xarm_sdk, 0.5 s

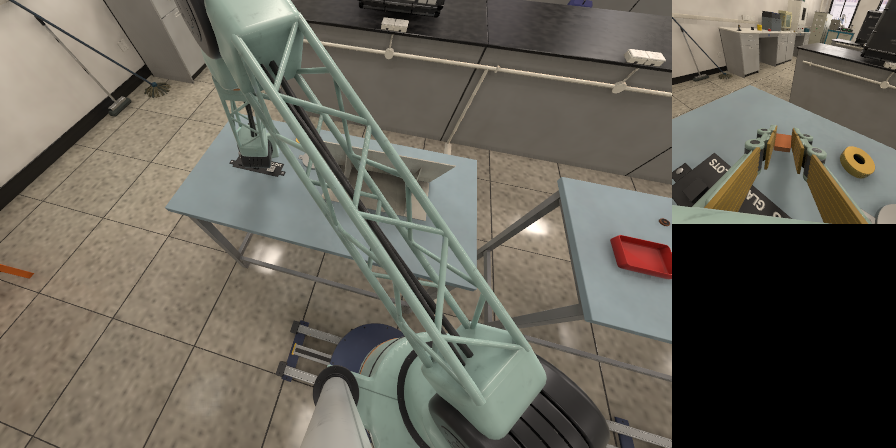R 762 751 881, 75 39 -54, 46 -89 0, 29. Base. Camera 42 228 1629, 46 13 -88, 27 -96 0
arm.set_servo_cartesian([762.5, 751.5, 880.9, 179.9, -57.2, 27.6])
arm.set_gripper_position(140)
base.move(0.0, 0.0, 0.0)

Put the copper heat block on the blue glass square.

arm.set_servo_cartesian([752.6, 630.3, 910.5, 179.5, -57.0, 13.3])
arm.set_gripper_position(103)
